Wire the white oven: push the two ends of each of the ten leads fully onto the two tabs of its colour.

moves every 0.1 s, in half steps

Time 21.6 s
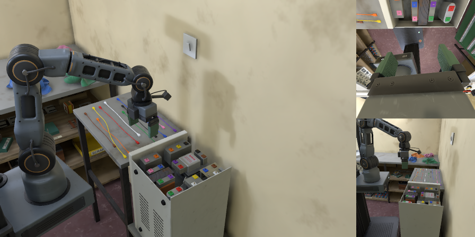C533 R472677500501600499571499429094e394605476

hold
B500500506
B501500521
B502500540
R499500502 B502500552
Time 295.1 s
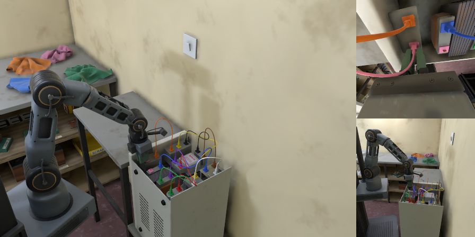C533 R468727518509599506557500418009e402629485

R497524501
hold
hold
hold
R498518499
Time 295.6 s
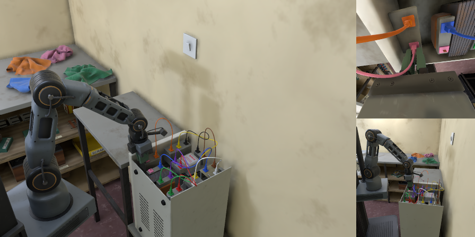C533 R468727518509599506557500418009e402629485

R498512499
R498508499
R498502499498500503510
R498502499499500502509
hold
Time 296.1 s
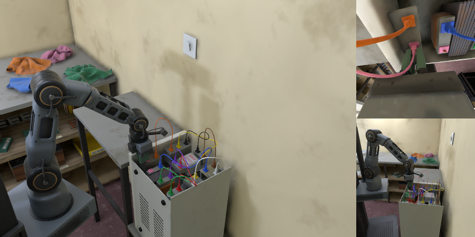C533 R468727518507600505557500418009e402629485

hold
hold
hold
hold
hold
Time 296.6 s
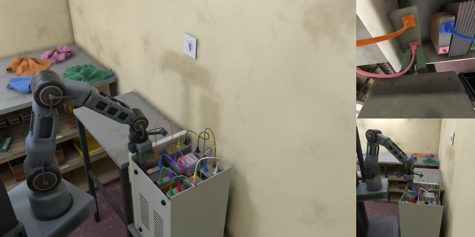C533 R468727518507600505557500418014e402629485

hold
hold
R498496499
R490478493
R482456488501502503500
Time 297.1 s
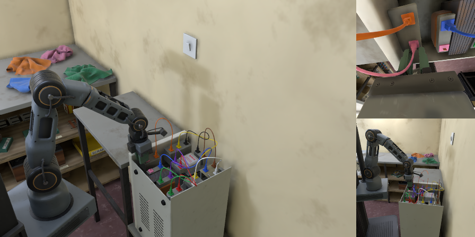C533 R467726517507600505557500418018e400629484

R477428485504516505500
R480408487507532507500
R487396491510548511500
R492398502511558517500
R496420524510562521500
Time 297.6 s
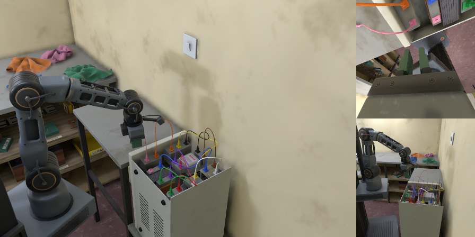C533 R462702514501599510528510405018e388627477

R498446551510564521520
R498478580507564522500
R495502599506564523500
R494522608505564525500
R496534608505562525500
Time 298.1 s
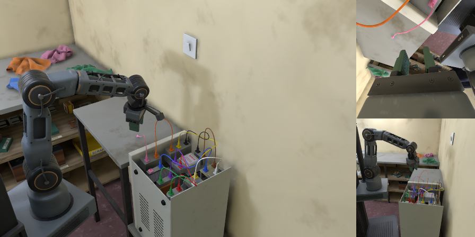C533 R461697535490598520468516407038e396628483

R498544606504562527500
R496548605503562528500
R496550605502562530500
R496550605499562531500
R497552603499560531500
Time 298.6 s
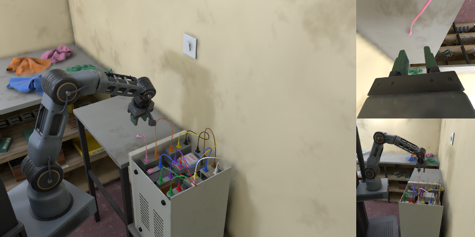C533 R460709563479593530421502439038e409634497

R496554598496558531500
R494560575496554531500
R494566549497548527500
R496560524499536521500
R497546512497526515500
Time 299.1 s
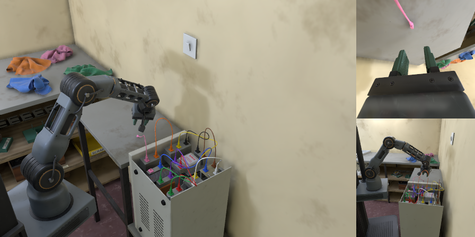C533 R458724580471588538405478480038e418642509

R498526503497514508500
hold
hold
hold
R499520494499498504480
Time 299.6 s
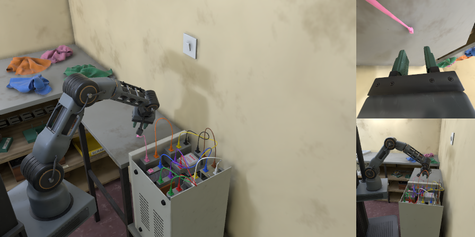C533 R458727580471587539404474486038e419643509

R497538491498496506500
R495542490497496508500
R495534490498496506500
R495526490
R497520491
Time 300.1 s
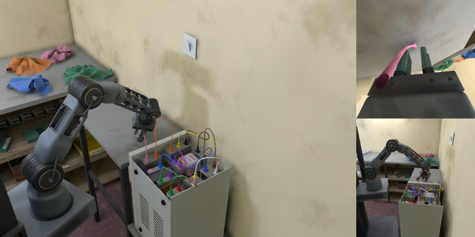C533 R457736578465586537406469483020e423647512

hold
hold
hold
R500500500498500499482
hold
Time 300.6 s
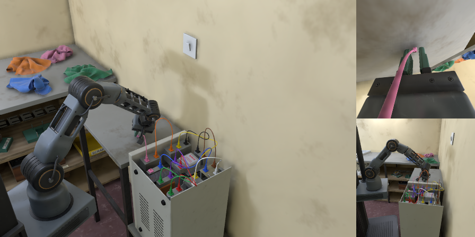C533 R457738577465587536406469483018e423647512

R500500500500500500500
hold
R500500500
hold
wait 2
R504474498
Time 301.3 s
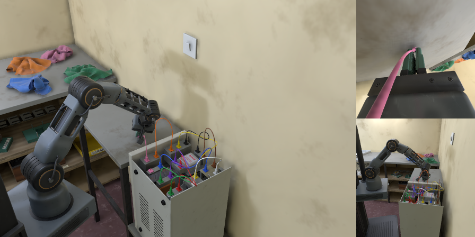C533 R457738577465586536406469483005e423647512

R505446492
R503418473495494492500
R499402454491490485500
R496394437484486480500
R492392428481482478500
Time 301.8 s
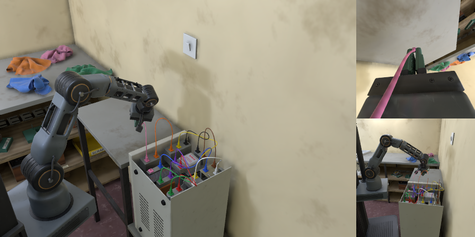C533 R457716568472591529405477479005e413637502

R493394424480480475500
R492396418479480477500
R499410403478480476500
R506428389476478475500
R512456376475478476500
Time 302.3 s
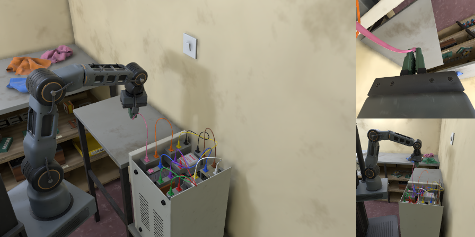C533 R456692544490599508406494465005e397629487

R517480368474478478500
R527494364473478480500
R536498368473478480500
R565500390470478480500
R590510413472480481500
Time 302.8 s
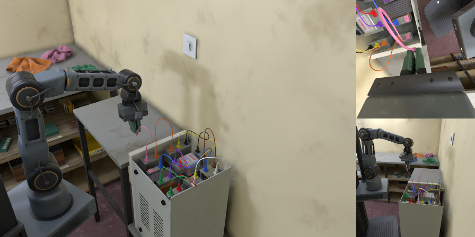C533 R465689511510598485414500448005e388627478

R578552446480486487500
R549596470488492492500
R522616488
R510614495
R504592498
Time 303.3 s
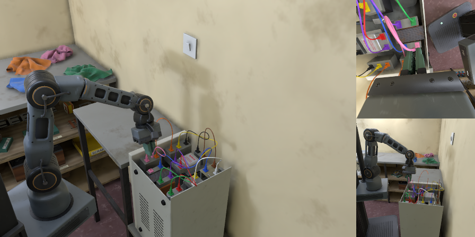C533 R477711503517595475418500443005e399628483

R501564498
R500534500
hold
hold
hold
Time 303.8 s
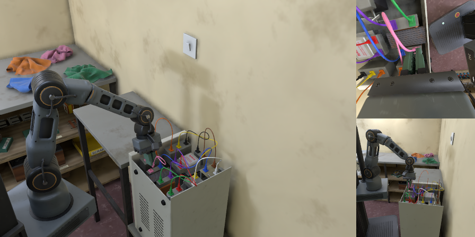C533 R477719503517596476418500442005e403629484

R496510507
R491520511498500499500
R491524511
R493520507
R498516503
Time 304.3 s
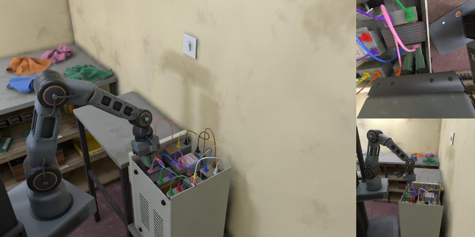C533 R476724505518595475418500442005e404630486

R499512502
R496508502
R494502506
R495502508
R495502508
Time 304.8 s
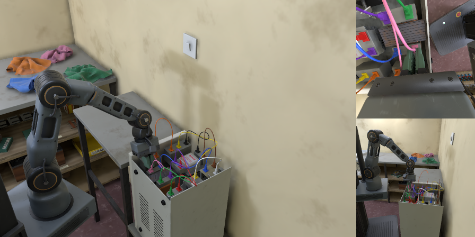C533 R475725506518595474418500443005e404630486

R495502508
R495502508
hold
hold
hold
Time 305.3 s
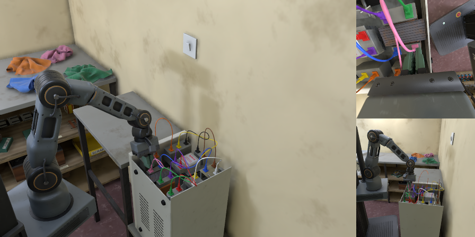C533 R475725506518595474418500443005e404630487

R496502507502500501508
R495502508500500500500
hold
R495502508500500500500
R498502503500500500508
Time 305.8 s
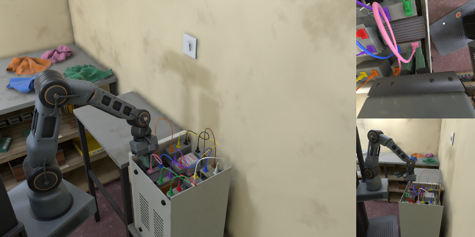C533 R474725507519594473418500442006e404630487

hold
R499502502
hold
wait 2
R500502500507500504490
R500502500512500510500
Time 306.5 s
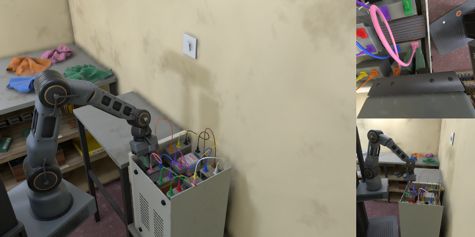C533 R474725507517596476418500442006e404630487

R501508498
R501514498503500502500
R500520500
R500524500
R500524500
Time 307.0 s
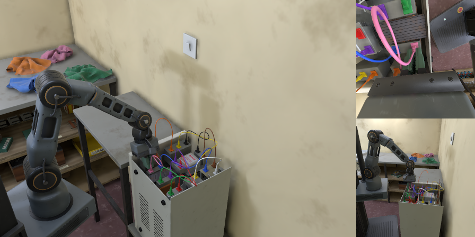C533 R474727507516596478418501443005e405630487

R500528500
R500530500
R501530498504500505500
hold
hold
R500522500
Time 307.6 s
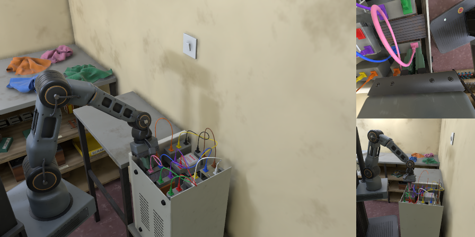C533 R474727507517596478418501443005e405630487

R500514500
R500508500
R499502502502500504513
hold
hold
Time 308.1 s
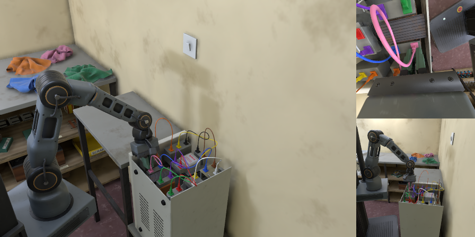C533 R474727507515596478418500443011e405631487

R500500500
R499496502
R493478510
R487454520
R484422525
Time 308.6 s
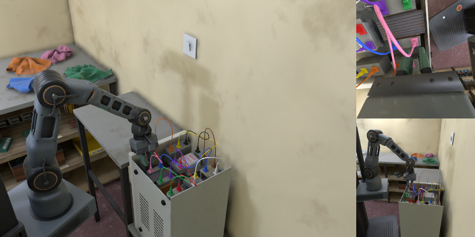C533 R473722510515597479418500443018e402630486

R485398523500496500500
R489384517503484502500
R495384508506470502500
R499402502507454500500
R500424500506442499540
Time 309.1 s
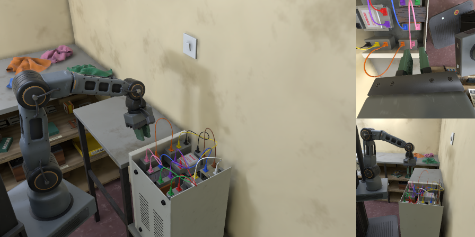C533 R470694513519597486431502427018e390627479

R502440494505436496540
R504448486504436493540
R504460472505436492540
R505472463504436491540
R507484449500436488540
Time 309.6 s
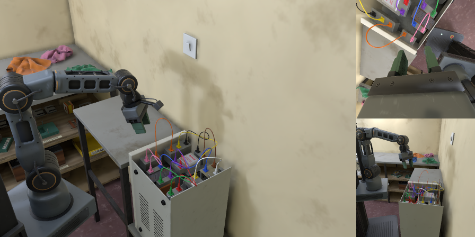C533 R471682508528596503483508402047e379627474

R506492439500438486540
R507496435501438484538
R507496435499438483500
R508496441496444481500
R506496447496450481500
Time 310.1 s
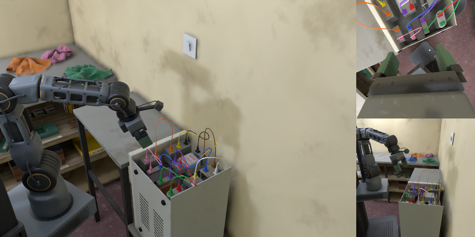C533 R472680492535592520538506408092e371628475

R504498457497462483500
R503500471498474489500
R503500485499486494500
R501500496499494497500
hold
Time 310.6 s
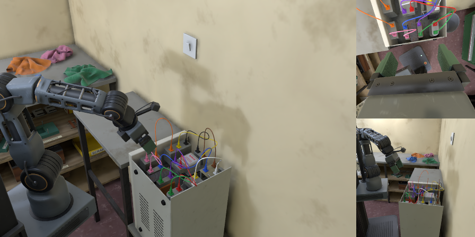C533 R473680485538589527557500418094e370628477

hold
R523502505497500505460
R550504511495500508460
R577506517491500513460
R592506520489500517500
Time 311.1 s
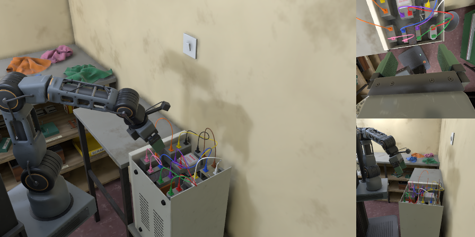C533 R482680487533592523558500418089e382627476

R603508522487500516460
R609510523487500516460
R608508525488500518460
R604514523488500518460
R588540519486500517465
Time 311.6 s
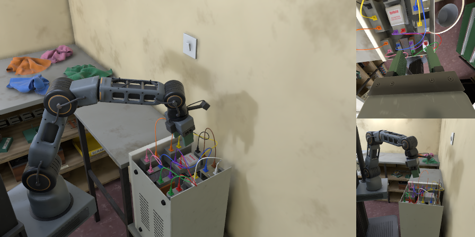C533 R510683493516598512557501418044e417634479

R564570516485500519500
R534596510487500516500
R513608506491500513500
R500608500496500507500
R500600500
